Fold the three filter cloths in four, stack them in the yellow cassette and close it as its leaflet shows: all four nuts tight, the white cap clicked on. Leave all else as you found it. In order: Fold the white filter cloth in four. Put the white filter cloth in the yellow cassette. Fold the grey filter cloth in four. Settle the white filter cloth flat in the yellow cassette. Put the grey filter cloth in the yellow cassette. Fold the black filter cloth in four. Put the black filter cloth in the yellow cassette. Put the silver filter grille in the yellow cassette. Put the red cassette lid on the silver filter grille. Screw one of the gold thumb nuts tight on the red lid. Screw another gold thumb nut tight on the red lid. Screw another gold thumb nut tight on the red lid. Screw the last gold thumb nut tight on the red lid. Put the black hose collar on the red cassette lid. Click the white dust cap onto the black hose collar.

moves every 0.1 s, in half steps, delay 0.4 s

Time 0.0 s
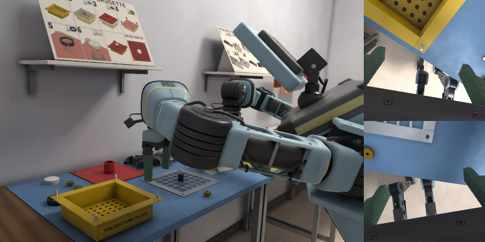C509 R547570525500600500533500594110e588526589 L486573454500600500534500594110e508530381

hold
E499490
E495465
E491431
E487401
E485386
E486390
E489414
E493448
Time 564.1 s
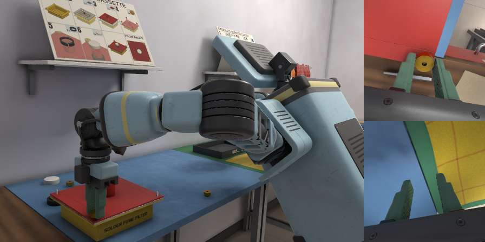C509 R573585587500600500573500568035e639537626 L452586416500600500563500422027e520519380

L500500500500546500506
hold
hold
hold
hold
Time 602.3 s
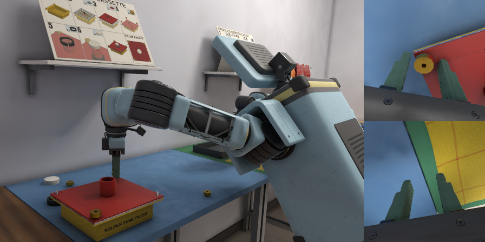C509 R573585587500600500573500568035e639537626 L449586484500600500545500410041e484519417

L499500499500398500500
L500500500500400500500
L500500500501398501500
L501500499501400501500
L500500500500398500500
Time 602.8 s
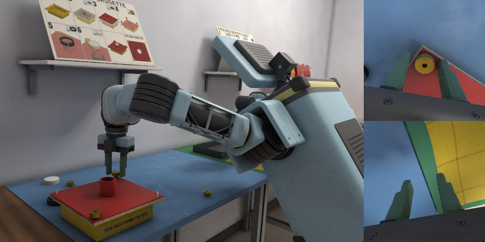C509 R573585587500600500573500568035e639537626 L449586485500600500598500483041e484516418

L500500500500400500500
L500500500500416500500
L500500500500454500500
L500500500500484500500
hold
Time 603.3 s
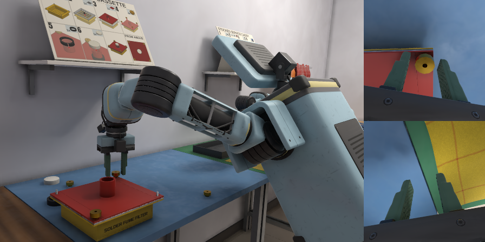C509 R573585587500600500573500568035e639537626 L449586485500600500572500569041e486512420

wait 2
L500500500500502500496
hold
L500500500500500500496
L500500500500500500496
hold
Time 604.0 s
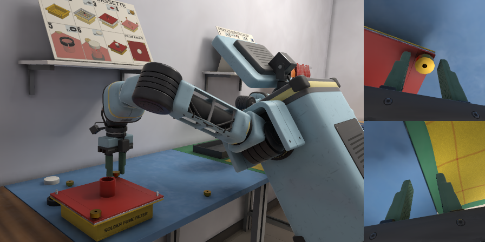C509 R573585587500600500573500568035e639537626 L449586485500600500557500582041e486511421

L500500500500500500496
hold
L500500500500500500496
hold
L500500500500500500496
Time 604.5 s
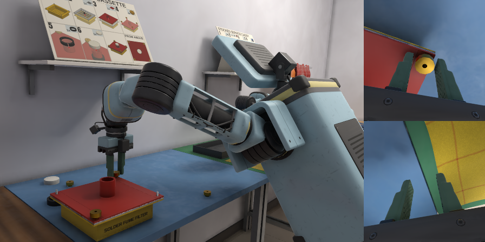C509 R573585587500600500573500568035e639537626 L449586485500600500557500582029e486511421

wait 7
L500500500500512500500
L500500500500542500500
L500500500500568500500
L500500500500580500500
L500500500499582499500
